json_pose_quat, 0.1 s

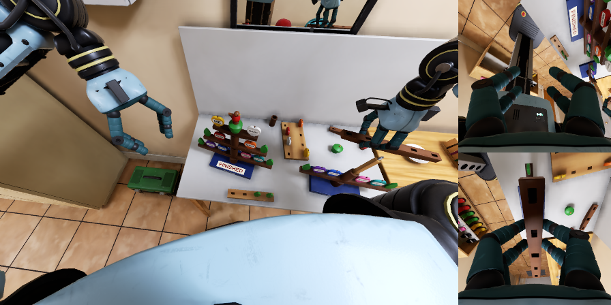R 258 -462 306, -7 -11 -99, 86 -52 -1, 17, tips 19 -17 129, 19 16 130, -19 17 130, -19 -17 129. L 342 96 390, -37 -20 -91, 48 -88 0, 43, tips 19 29 131, 19 -30 131, -19 -30 131, -19 29 131. Base. Head -14 60. Camera 117 -17 661, 48 -12 -87, -24 -97 0
{"right": {"position": [0.258, -0.462, 0.306], "rotation": [0.030, 0.869, 0.491, -0.059], "gripper": 0.017, "thumb": [0.019, -0.017, 0.129], "index": [0.019, 0.016, 0.130], "middle": [-0.019, 0.017, 0.130], "ring": [-0.019, -0.017, 0.129]}, "left": {"position": [0.342, 0.096, 0.390], "rotation": [0.053, 0.945, 0.244, -0.211], "gripper": 0.043, "thumb": [0.019, 0.029, 0.131], "index": [0.019, -0.030, 0.131], "middle": [-0.019, -0.030, 0.131], "ring": [-0.019, 0.029, 0.131]}, "base": [0.000, 0.000, 0.000], "head": [-0.243, 1.049]}

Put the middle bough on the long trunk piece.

{"right": {"position": [0.241, -0.467, 0.295], "rotation": [0.048, 0.862, 0.499, -0.083], "gripper": 0.002, "thumb": [0.019, 0.006, 0.118], "index": [0.019, -0.019, 0.109], "middle": [-0.019, -0.018, 0.109], "ring": [-0.019, 0.018, 0.109]}, "left": {"position": [0.342, 0.097, 0.390], "rotation": [0.054, 0.945, 0.244, -0.211], "middle": [-0.019, -0.029, 0.131]}}
